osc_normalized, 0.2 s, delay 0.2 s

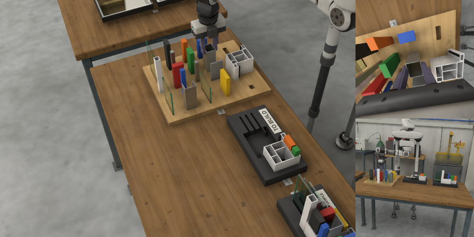R 618 -248 93, 0 0 -100, -99 13 0, 35. Base. Camera 1192 811 1071, -25 -62 -74, -89 45 -8

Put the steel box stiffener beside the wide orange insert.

[0.009, 0.126, 0.223, 0.008, 0.003, 0.000, 0.55, 0.000, 0.000, 0.000]
